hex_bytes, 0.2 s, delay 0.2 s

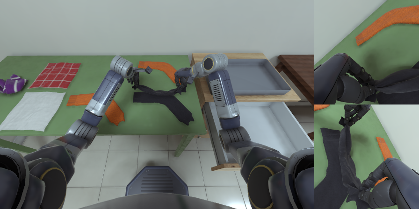R 122 493 447, 0 100 0, -70 0 72, 0, tips 16 36 125, 21 49 125, 8 49 126, -12 47 121, -27 49 109. L -120 519 498, 0 100 0, -1 0 -100, 0, tips 17 -38 125, 23 -51 126, 7 -49 125, -12 -47 122, -27 -49 109. Base. Head 0 56. Camera 1411, 0 83 56, 100 0 0

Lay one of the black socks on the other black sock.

7B783780B80880A765FEC80080080080080080080080080080080080080080080081C8678B68028017F0FFF800800800800800800800800800800800800800800800800800800800800
